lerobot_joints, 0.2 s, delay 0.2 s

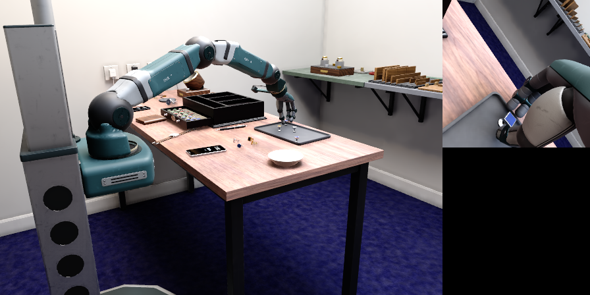R joints -19 61 52 27 -4, 793 264 28, 6 -2 -100, 93 37 5, 24, tips 15 27 124, 21 66 125, 4 67 125. Torso joints 469. Base. Camera -80 -1011 419, 39 87 -31, 91 -42 -3
{"j1.pos": -18.8, "j2.pos": 60.8, "j3.pos": 52.2, "j4.pos": 27.1, "j5.pos": -3.9, "grip.pos": 25, "thumb_x.pos": 15.1, "thumb_y.pos": 27.0, "thumb_z.pos": 124.4, "index_x.pos": 20.7, "index_y.pos": 66.1, "index_z.pos": 124.9, "middle_x.pos": 3.7, "middle_y.pos": 66.5, "middle_z.pos": 125.3, "t1.pos": 469.0, "forward.pos": 0.0, "left.pos": 0.0, "turn_left.pos": 0.0}

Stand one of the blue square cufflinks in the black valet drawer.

{"j1.pos": -18.8, "j2.pos": 60.8, "j3.pos": 52.3, "j4.pos": 27.0, "j5.pos": -3.9, "grip.pos": 14, "thumb_x.pos": 15.1, "thumb_y.pos": 33.0, "thumb_z.pos": 124.4, "index_x.pos": 20.6, "index_y.pos": 61.6, "index_z.pos": 124.9, "middle_x.pos": 3.7, "middle_y.pos": 60.6, "middle_z.pos": 125.3, "t1.pos": 469.0, "forward.pos": 0.0, "left.pos": 0.0, "turn_left.pos": 0.0}
